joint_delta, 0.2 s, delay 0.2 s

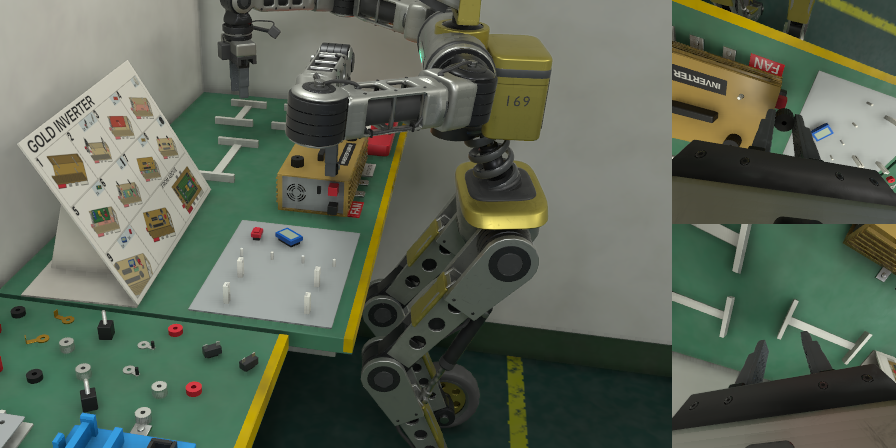R joints 95 45 -90 83 93 -94 10, 511 -252 136, 0 0 -100, -48 87 0, 47. L joints 95 40 -90 137 94 -89 94, 276 110 112, 0 0 -100, 5 100 0, 24. Torso joints 355. Base. Camera 226 1440 710, 2 -88 -48, -100 -4 3

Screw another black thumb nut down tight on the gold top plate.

L519416515473528500907490 B500500500
